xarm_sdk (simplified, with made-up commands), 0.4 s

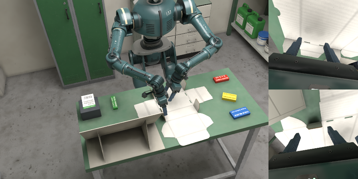R 579 -139 912, 7 13 -99, -100 -3 -7, 84. L 463 -62 882, 0 -38 -93, 100 3 -2, 68. Base. Camera 1575 -506 2122, -70 15 -70, 26 96 -6
right.set_servo_cartesian([579.2, -138.7, 912.1, -175.9, 7.5, -88.0])
right.set_gripper_position(648)
left.set_servo_cartesian([462.6, -61.7, 881.6, -179.0, 22.2, 92.2])
left.set_gripper_position(525)
base.move(0.0, 0.0, 0.0)

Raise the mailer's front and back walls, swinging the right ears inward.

right.set_servo_cartesian([578.1, -138.9, 875.1, -175.9, 7.5, -88.0])
left.set_servo_cartesian([462.6, -86.3, 845.4, -179.1, 22.3, 92.2])
